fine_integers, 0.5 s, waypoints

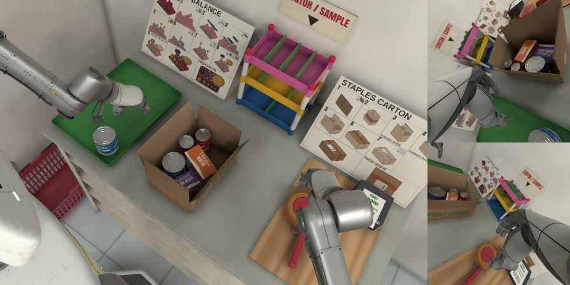R 601 -278 1122, 0 0 -100, 78 63 0, 59, tips 12 13 134, 25 88 136, 7 89 136, -12 89 131. L 513 299 1042, 7 25 -96, -83 55 9, 36, tips 13 -14 134, 16 -87 136, 7 -47 80, -11 -43 71. Base. Camera 123 -284 2024, 42 28 -86, 64 -76 6
60055,-27766,112226,-13503,-28366,-39,5919,1246,1328,13410,2459,8838,13557,676,8897,13560,-1157,8935,13139,51311,29895,104249,-13730,26081,2916,3636,1266,-1442,13393,1591,-8707,13561,682,-4689,8023,-1086,-4331,7094,0,0,0

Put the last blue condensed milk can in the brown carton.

60085,-27725,112232,-13510,-28369,-9,5934,1260,1320,13410,2459,8856,13558,674,8902,13556,-1154,8923,13138,44097,38219,96593,-18654,23426,2573,3678,1215,-1431,13392,1595,-8740,13562,684,-4682,7977,-1090,-4374,7044,-1,2,4
